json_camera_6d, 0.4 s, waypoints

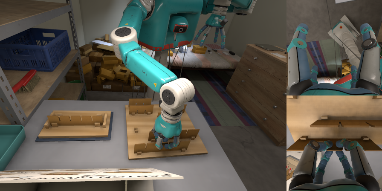R 69 165 511, -9 81 58, 80 41 -44, 15, tips 0 -14 123, 14 0 123, 0 14 123, -14 0 123. L 333 -271 746, -9 81 59, -74 34 -58, 126, tips 0 73 123, 73 0 123, 0 -73 123, -73 0 123. Base. Camera 486, 9 -81 -58
{"right": {"position": [0.069, 0.165, 0.511], "rotation": [0.599, -0.424, 0.680, 0.795, 0.413, -0.443], "gripper": 0.015, "thumb": [0.000, -0.014, 0.123], "index": [0.014, 0.000, 0.123], "middle": [0.000, 0.014, 0.123], "ring": [-0.014, 0.000, 0.123]}, "left": {"position": [0.333, -0.271, 0.746], "rotation": [0.663, 0.488, -0.567, -0.743, 0.336, -0.579], "gripper": 0.126, "thumb": [0.000, 0.073, 0.123], "index": [0.073, 0.000, 0.123], "middle": [0.000, -0.073, 0.123], "ring": [-0.073, 0.000, 0.123]}, "base": [0.000, 0.000, 0.000]}

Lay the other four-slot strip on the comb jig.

{"right": {"position": [0.069, 0.169, 0.514], "rotation": [0.599, -0.423, 0.680, 0.796, 0.412, -0.444], "gripper": 0.000, "thumb": [0.000, -0.007, 0.123], "index": [0.006, 0.000, 0.123], "middle": [0.000, 0.006, 0.123], "ring": [-0.006, 0.000, 0.123]}, "left": {"position": [0.333, -0.271, 0.746], "rotation": [0.663, 0.488, -0.568, -0.743, 0.336, -0.579], "gripper": 0.126, "thumb": [0.000, 0.073, 0.123], "index": [0.073, 0.000, 0.123], "middle": [0.000, -0.073, 0.123], "ring": [-0.073, 0.000, 0.123]}, "base": [0.000, 0.000, 0.000]}
